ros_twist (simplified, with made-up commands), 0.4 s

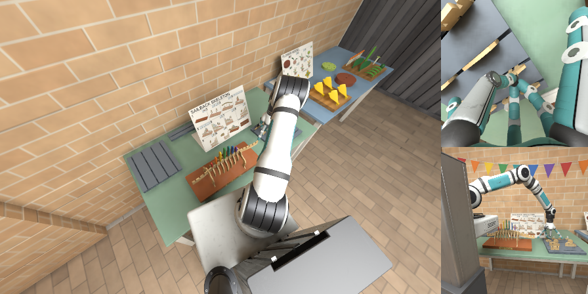R 532 -427 74, 0 0 -100, 97 24 0, 4, tips 0 -9 146, 105 -34 136, 6 8 146, -6 8 146, -105 -34 136. Base. Camera 8 154 913, 51 -23 -83, -41 -91 0

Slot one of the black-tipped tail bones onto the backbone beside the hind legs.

twist: {linear: {x: 0.001, y: 0.002, z: 0.032}, angular: {x: 0.00, y: 0.00, z: 0.00}}
gripper: {position: 0.000}
thumb: {thumb_x: 0.000, thumb_y: 0.000, thumb_z: 0.000}
index: {index_x: -0.014, index_y: 0.005, index_z: 0.008}
middle: {middle_x: 0.000, middle_y: 0.000, middle_z: 0.000}
ring: {ring_x: 0.000, ring_y: 0.000, ring_z: 0.000}
little: {little_x: 0.016, little_y: 0.005, little_z: 0.011}
cmd_vel: {linear: {x: 0.000, y: 0.000}, angular: {z: 0.000}}
